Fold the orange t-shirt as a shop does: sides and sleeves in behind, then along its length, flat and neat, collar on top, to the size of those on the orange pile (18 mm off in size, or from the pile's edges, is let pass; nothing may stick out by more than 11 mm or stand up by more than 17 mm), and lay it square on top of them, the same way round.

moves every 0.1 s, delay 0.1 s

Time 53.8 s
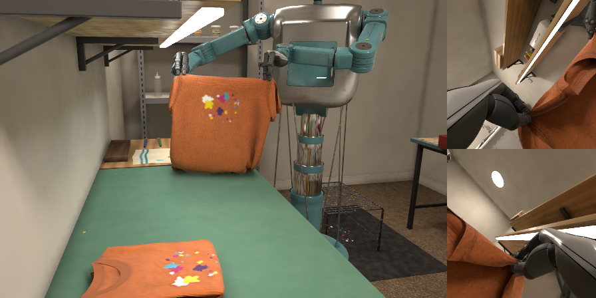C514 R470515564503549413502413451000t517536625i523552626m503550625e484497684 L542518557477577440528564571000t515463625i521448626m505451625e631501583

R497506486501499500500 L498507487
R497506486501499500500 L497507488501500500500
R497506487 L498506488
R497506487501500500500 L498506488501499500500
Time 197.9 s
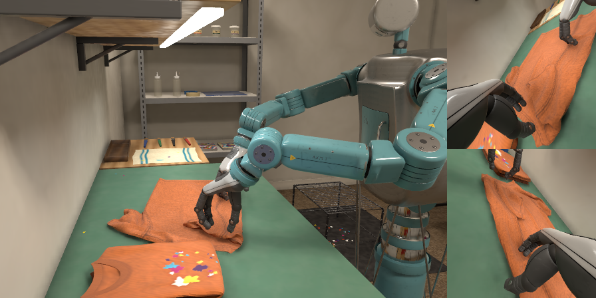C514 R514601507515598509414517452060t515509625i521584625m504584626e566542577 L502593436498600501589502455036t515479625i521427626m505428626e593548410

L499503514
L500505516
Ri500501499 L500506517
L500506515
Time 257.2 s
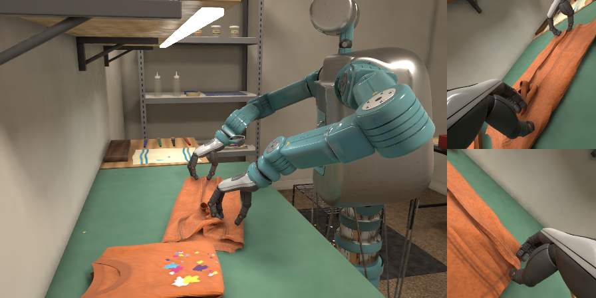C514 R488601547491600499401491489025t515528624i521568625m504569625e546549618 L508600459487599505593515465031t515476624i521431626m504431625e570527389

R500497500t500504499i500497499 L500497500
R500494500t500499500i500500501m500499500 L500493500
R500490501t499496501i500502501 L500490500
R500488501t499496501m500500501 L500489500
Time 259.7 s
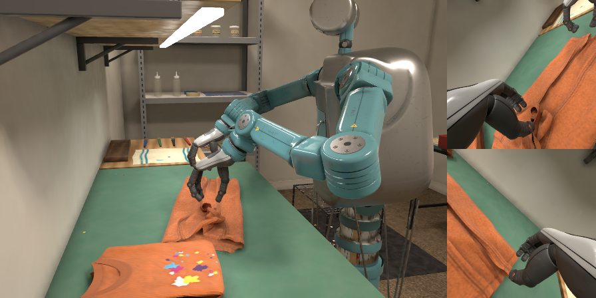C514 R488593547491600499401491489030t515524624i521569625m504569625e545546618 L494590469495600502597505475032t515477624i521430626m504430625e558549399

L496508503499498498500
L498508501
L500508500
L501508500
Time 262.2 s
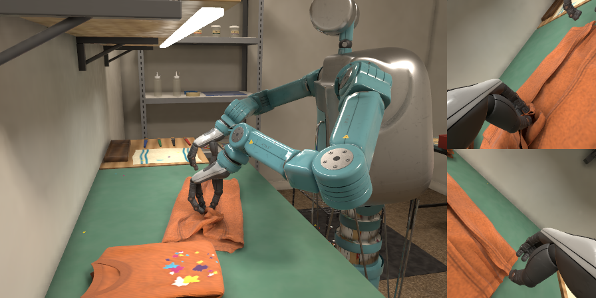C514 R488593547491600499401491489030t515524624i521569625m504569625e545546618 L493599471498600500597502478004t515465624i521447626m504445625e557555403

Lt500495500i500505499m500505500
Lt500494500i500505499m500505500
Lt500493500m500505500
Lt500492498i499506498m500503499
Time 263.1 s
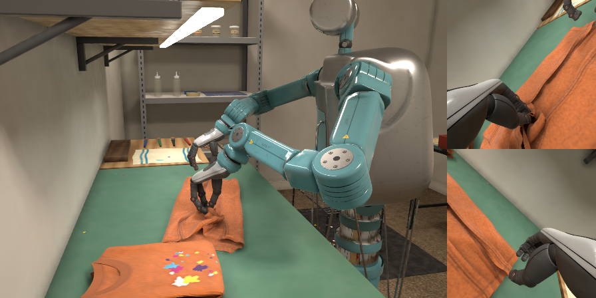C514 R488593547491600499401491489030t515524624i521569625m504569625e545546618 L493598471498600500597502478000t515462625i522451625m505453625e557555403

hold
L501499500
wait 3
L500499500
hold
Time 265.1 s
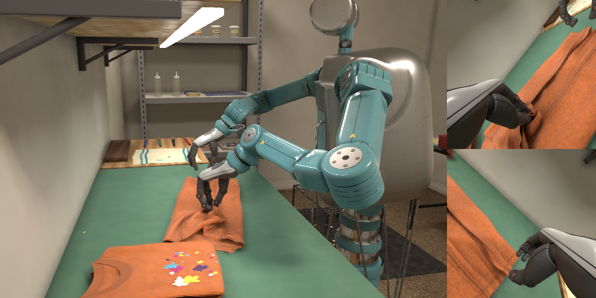C514 R488593547491600499401491489030t515524624i521569625m504569625e545546618 L496597472489599502597511478000t515462625i522451625m506452625e561553401

L507501501501500505500
L506502501501500505500
L505502501501500504500
L505503501501500503500
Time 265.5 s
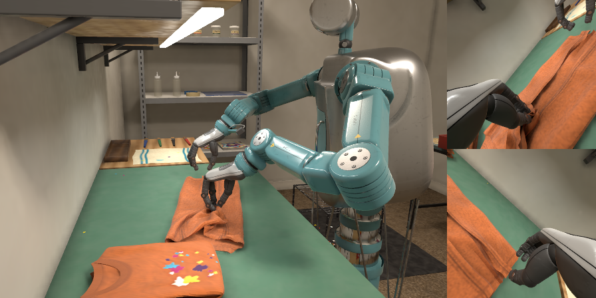C514 R488593547491600499401491489030t515524624i521569625m504569625e545546618 L499598472482598504596519478000t515462625i522451625m506453625e564553399

L505503501501500503500
L504503501501500503500
L502503500
L501502500500500501500
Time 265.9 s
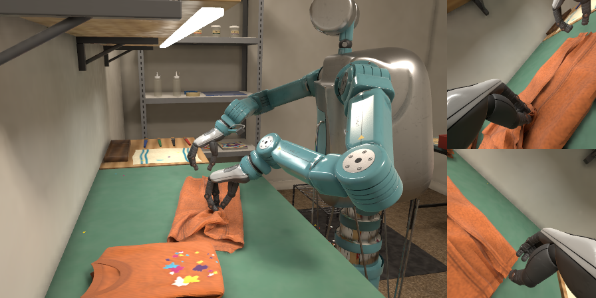C514 R488593547491600499401491489030t515524624i521569625m504569625e545546618 L500599473477597505595523479000t515462625i522451625m506453625e567553398

hold
hold
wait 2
L498499499500500501500
L497499498
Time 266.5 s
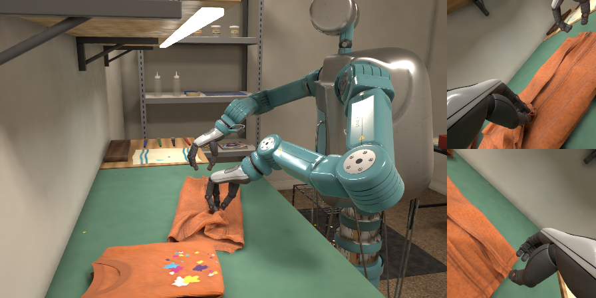C514 R488593547491600499401491489030t515524624i521569625m504569625e545546618 L500599472477597505595524479000t515462625i522451625m506453625e567554398

L496499498500500501500
L496499498
L495499498500500501500
L494499497501500502500
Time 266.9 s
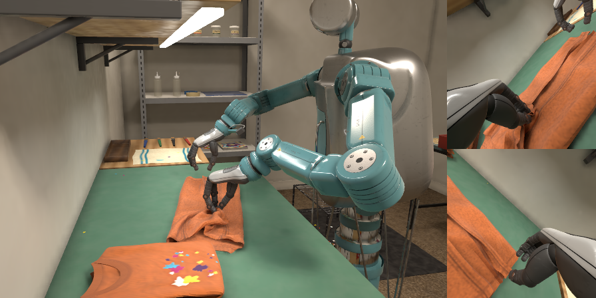C514 R488593547491600499401491489030t515524624i521569625m504569625e545546618 L499598472475597505594525478000t515462625i522451625m506453625e567553398

L494499497
L495500498500500501500e498497499
L495500498500500502500e497497500
L495501497
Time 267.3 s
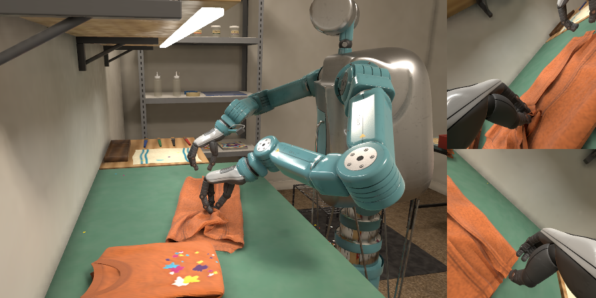C514 R488593547491600499401491489030t515524624i521569625m504569625e545546618 L496598471474596506594527479000t515462625i522451625m506453625e567552398

L495501497500500501500
L496501498500500501500
L496502499500500502500
L497502499
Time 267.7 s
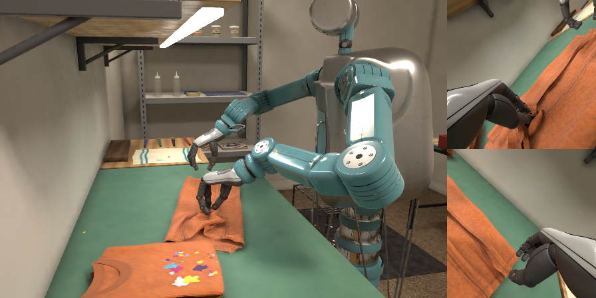C514 R488593547491600499401491489030t515524624i521569625m504569625e545546618 L494599470472596506593529479000t515462625i522451625m506453625e567552397

L497502499501500501500
hold
L499501499
hold
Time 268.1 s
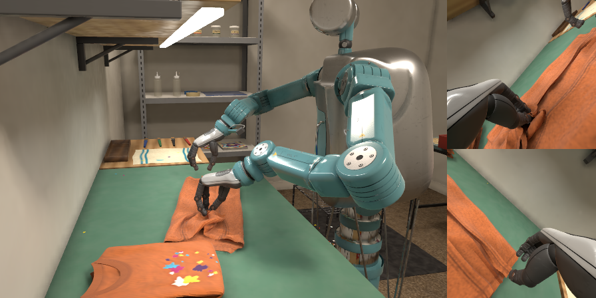C514 R488593547491600499401491489030t515524624i521569625m504569625e545546618 L493599469470595507593531479000t515462625i522451625m506453625e567552398

hold
hold
L501500500499500495500t503471487i497518491m499507496
L501500500498500490500t501487494i499502499m499496499
L501500500497500488500t500506498i499488500m499483500
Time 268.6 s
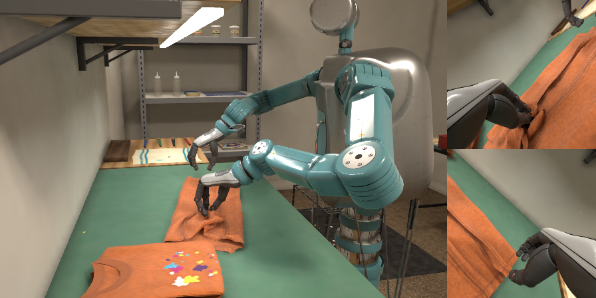C514 R488593547491600499401491489030t515524624i521569625m504569625e545546618 L493599469475597506594526479000t515462625i522450625m505453625e566552398

L502500500497500488500t500513499i500483500m499478502
L502499499497500488500t500517501i499482500m500481501
L502499499498500488500t500512501i500488499m500491500
L502498500498500488500t500504500i500496499m500498499
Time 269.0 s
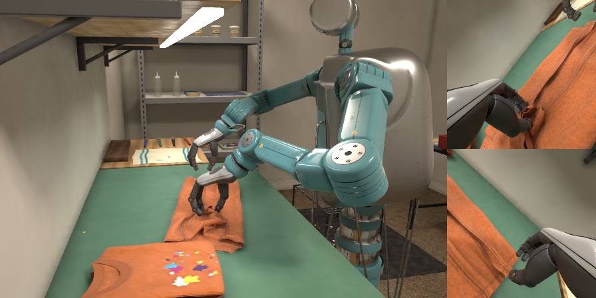C514 R488593547491600499401491489030t515524624i521569625m504569625e545546618 L495599469492600502597508478026t515473624i521433626m504431626e561551399

L502498500497500488500m500501500
L502498500497500488500t500499500i500501500
L501498500498500489500
L501498500499500493500t500497500i500500501
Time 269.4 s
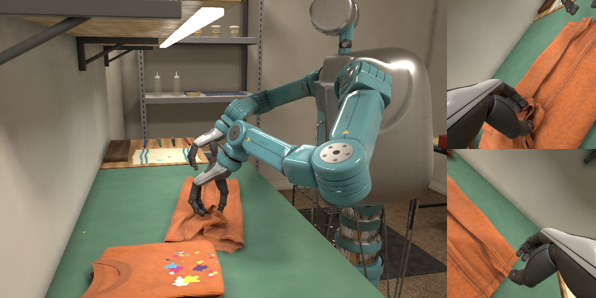C514 R488593547491600499401491489030t515524624i521569625m504569625e545546618 L496599469510600498597490478028t515475624i521432625m504431625e556552402

Lt501492499i500503500m500502499
L501499501t501489498i500505499m500504499
L502498503499500500500t500493499i500504499m500503499
L503498504499500499500t500498500i500501500
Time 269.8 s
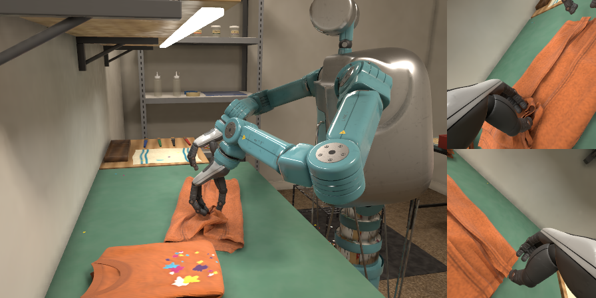C514 R488593547491600499401491489030t515524624i521569625m504569625e545546618 L497598469514599497597486478017t516467623i521435625m504434625e554552403

R500500500 L503499504t500502500
L503499504500500498500t500503501
L503499504m500500501
L503501503500500499500t500502501i500499500
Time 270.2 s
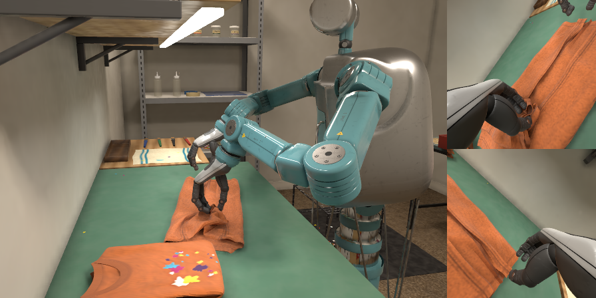C514 R488593547491600499401491489030t515524624i521569625m504569625e545546618 L498597471516599496596483478018t516468623i521435625m504435624e553553404

L504502502
L504504501m500501500
L503505501t500505501i500498501m500498500
L502504501t500506500m500497500
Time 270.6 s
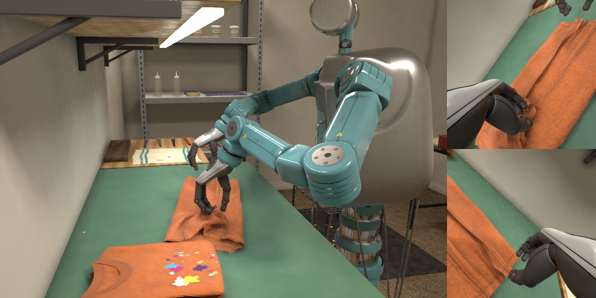C514 R488593547491600499401491489030t515524624i521569625m504569625e545546618 L500599471517599496596483478020t516469624i521434625m504435625e553554405

L502503501i500498500
L501499500
L501494500
L500489500
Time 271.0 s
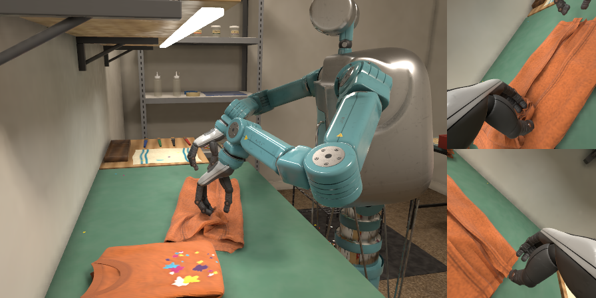C514 R488593547491600499401491489030t515524624i521569625m504569625e545546618 L500599472517599496596483478028t515475624i521432625m504432625e553554405

L500488500
L500487500
L500487500
L500488500
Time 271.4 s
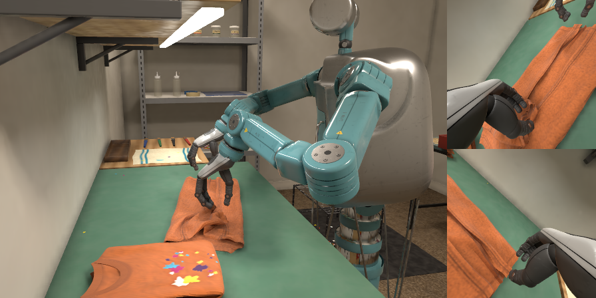C514 R488593547491600499401491489030t515524624i521569625m504569625e545546618 L501594472517599496596483478028t515475624i521432625m504432625e552553405

L500491500
L500495500
hold
hold
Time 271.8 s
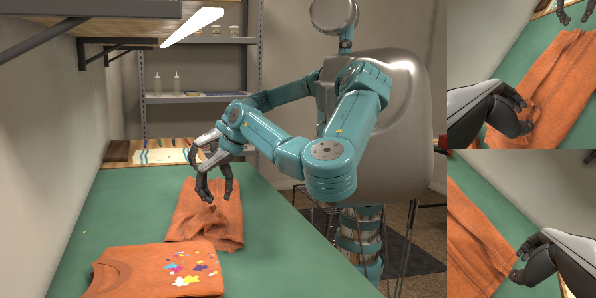C514 R488593547491600499401491489030t515524624i521569625m504569625e545546618 L501590472517599496596483478028t515475624i521432625m504432625e551551405

hold
L497500501500500502500t500506500i500494500m500494500
L493500502501500505500t500511500i500489500m500489500
L491500502502501507500
L490500502502501508500
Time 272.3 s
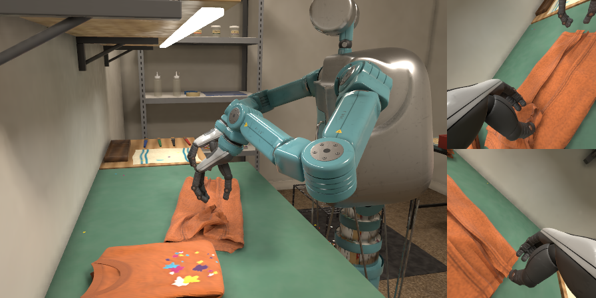C514 R488593547491600499401491489030t515524624i521569625m504569625e545546618 L498590472512599497597488478042t515481624i521425625m504425625e551552405

L490500502502501509500
L490500502502501510500
L490500502503501511500
L490500502503500512500
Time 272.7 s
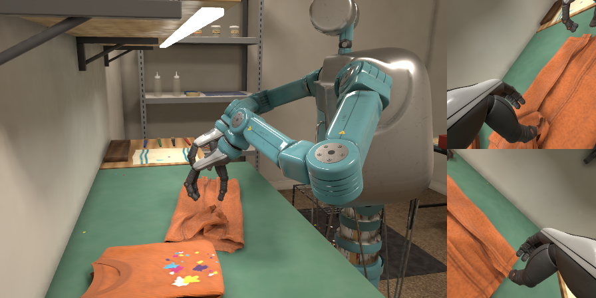C514 R488593547491600499401491489030t515524624i521569625m504569625e545546618 L494590473498600500597502476050t515486624i521421625m504421625e553552404

L492501501503500513500
L494501501503501513500
L496501500503501511500
L498501500502501509500
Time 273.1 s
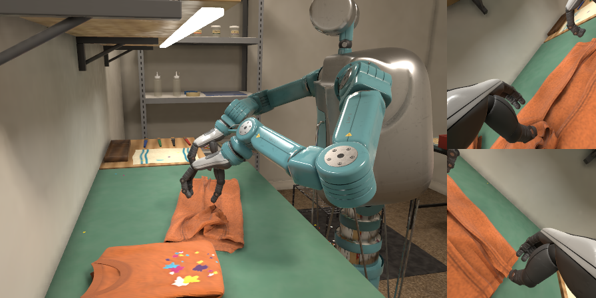C514 R488593547491600499401491489030t515524624i521569625m504569625e545546618 L490591474480598505595521476050t515486624i521421625m504421625e558553402

L499503499501501506500
L499506499
L499508499
L500510500
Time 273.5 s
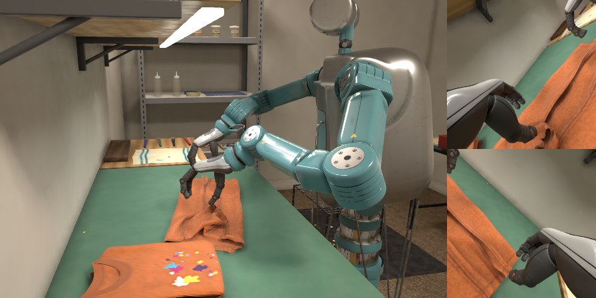C514 R488593547491600499401491489030t515524624i521569625m504569625e545546618 L489592474473596507593528475050t515486624i521421625m504421625e561553400

L500510499
L500510499e501501500
L500509499
L500507499
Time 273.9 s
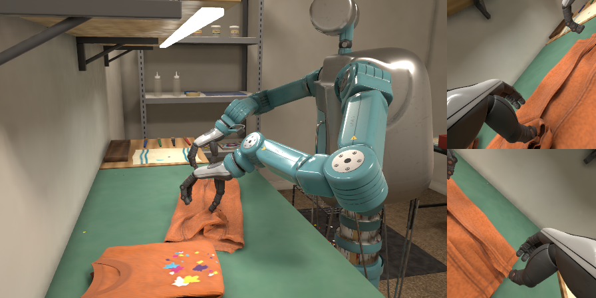C514 R488593547491600499401491489030t515524624i521569625m504569625e545546618 L489596474474596507593527475050t515486624i521421625m504421625e562555401

L501504497
L501501495
L501500494
L501500493
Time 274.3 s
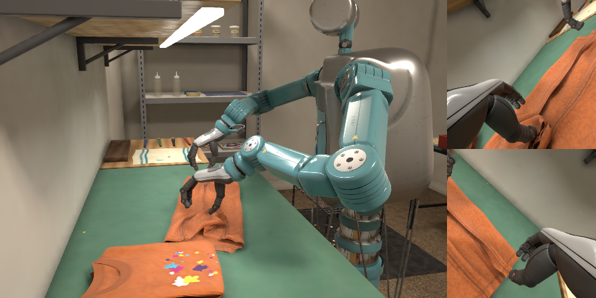C514 R488593547491600499401491489030t515524624i521569625m504569625e545546618 L489598472473596507593527475050t515486624i521421625m504421625e563554400

L502500492
L502500492
L502500491
L502500490
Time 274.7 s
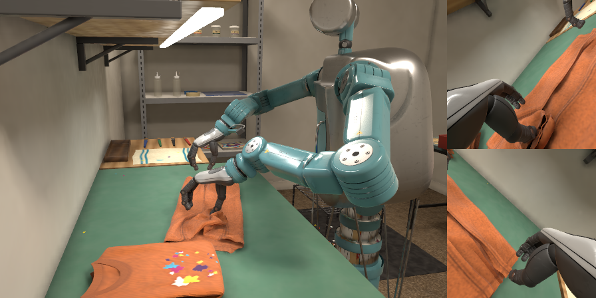C514 R488593547491600499401491489030t515524624i521569625m504569625e545546618 L490598469473596507593528475050t515486624i521421625m504421625e564551398

L503500490
L503500489
L503500489
L503501489
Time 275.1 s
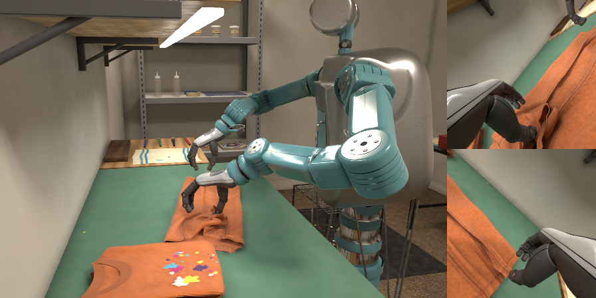C514 R488593547491600499401491489030t515524624i521569625m504569625e545546618 L491598464473596507593528475050t515486624i521421625m504421625e567546395

L503500489
L503500488
L503500489
L504501489
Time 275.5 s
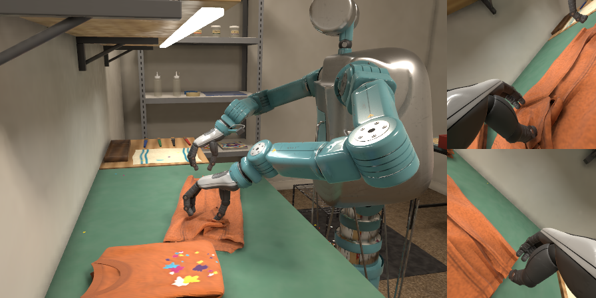C514 R488593547491600499401491489030t515524624i521569625m504569625e545546618 L492598459473596507593528475050t516486624i521421625m504421625e569540392

L504501490t499500501
L504501490
L503501491
L503500491
